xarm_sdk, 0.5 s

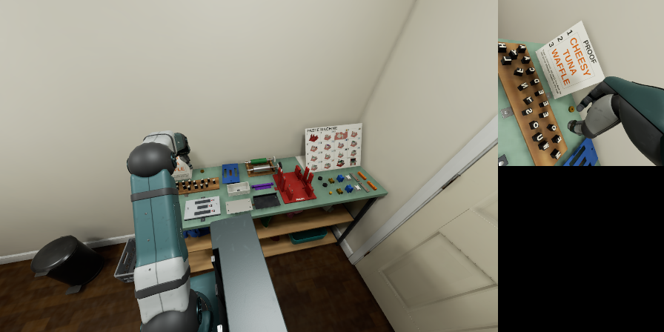R 57 -681 183, -23 3 -97, 31 -95 -10, 12, tips 15 28 124, 15 66 126, 6 43 74. Base. Head -105 41. Camera -82 91 797, -20 -73 -66, -97 26 0
arm.set_servo_cartesian([57.2, -681.5, 182.7, -173.9, 12.3, 19.3])
arm.set_gripper_position(106)
arm.move_thumb(15.4, 27.7, 124.1)
arm.move_index(15.3, 66.0, 125.6)
arm.move_middle(6.2, 43.4, 74.5)
base.move(0.0, 0.0, 0.0)
head.move(-105.1, 41.3)

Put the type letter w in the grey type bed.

arm.set_servo_cartesian([32.3, -670.2, 152.1, -175.9, 10.1, 12.4])
arm.set_gripper_position(109)
arm.move_thumb(15.5, 27.3, 124.2)
arm.move_index(15.1, 66.4, 125.7)
arm.move_middle(6.2, 43.3, 74.5)
